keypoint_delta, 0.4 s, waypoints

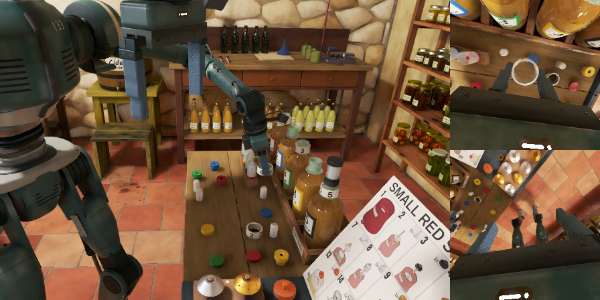R -70 147 447, 0 100 0, -51 0 -86, 110. L 132 502 887, 27 96 2, 6 1 -100, 45. Base. Camera 655, 1 45 89, 100 -3 0

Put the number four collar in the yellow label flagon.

R500500500 L583413462510500522482500508 B500500500
